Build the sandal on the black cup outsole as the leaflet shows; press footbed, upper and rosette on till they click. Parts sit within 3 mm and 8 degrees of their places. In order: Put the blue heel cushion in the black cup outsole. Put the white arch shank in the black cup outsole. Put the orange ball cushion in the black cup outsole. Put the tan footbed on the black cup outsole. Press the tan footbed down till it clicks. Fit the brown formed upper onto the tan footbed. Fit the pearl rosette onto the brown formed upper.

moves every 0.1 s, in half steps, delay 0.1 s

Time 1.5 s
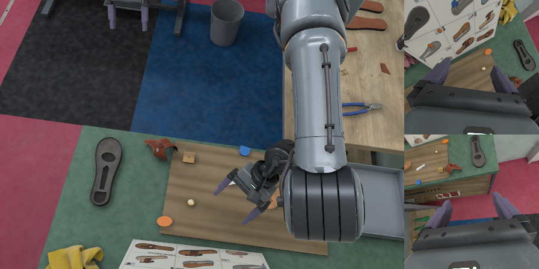C563 R458708448499578438401506509094e514632536 L536717304456584468431491572094e548606277

hold
B501498503
B505493511
B510486523
B515479534
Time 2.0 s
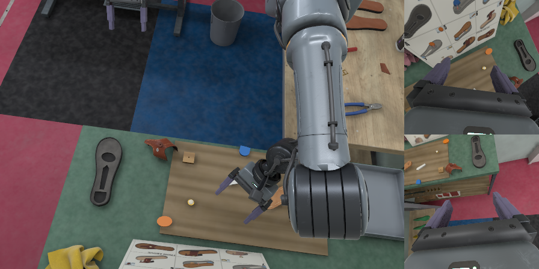C563 R455708447502578438400506505094e508633538 L539717305457584467428491569094e551606279

B520472544
B524467553
B528462561
B531459567
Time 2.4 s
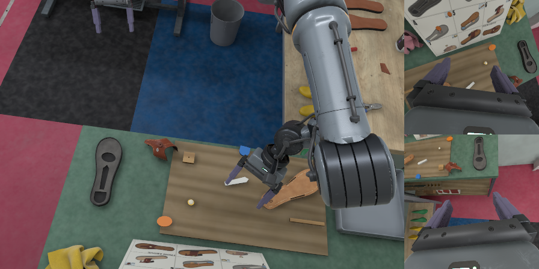C563 R444708443511578439401506490094e482632541 L548717316463584461418491557094e565605293

B533456572
B535454576
B536453578
B536453578
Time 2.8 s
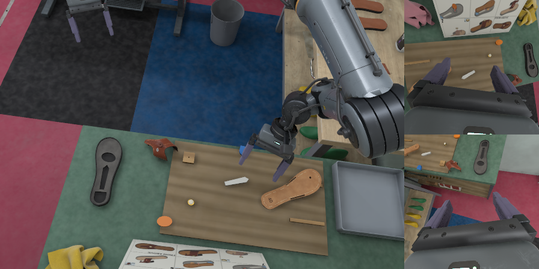C563 R429708434525578443406506467094e443632538 L559717335473584453408491537094e581605315

B536454576
B534456572
B531459568
B528463562
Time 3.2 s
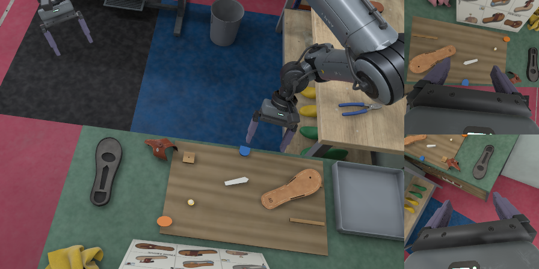C563 R416707422537578450415506447094e407632527 L565717355484584448402491516094e591606340

B524468553
B520473544
B515479534
B510485524
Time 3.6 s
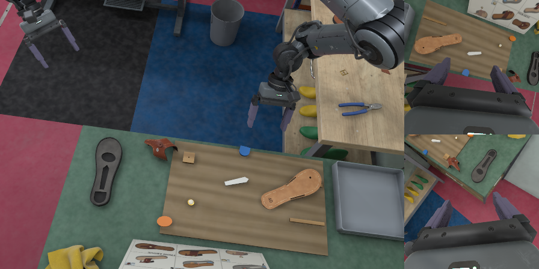C563 R410707413544578456424506436094e386632515 L567717367491584447400491502094e594606356

B505492513
hold
hold
hold
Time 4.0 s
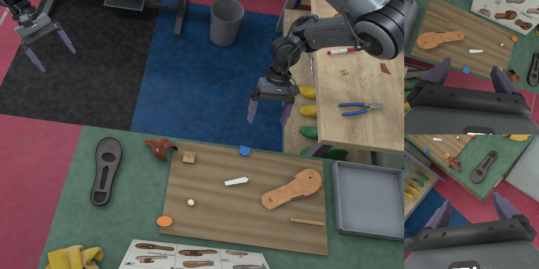C563 R409708412545578457425506434094e383632513 L567717369493584446400491499094e595606359

hold
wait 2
R500504500 L500504500
R500518500e500518500 L500518500e500518500
R500534500e500536500 L500534500e500536500
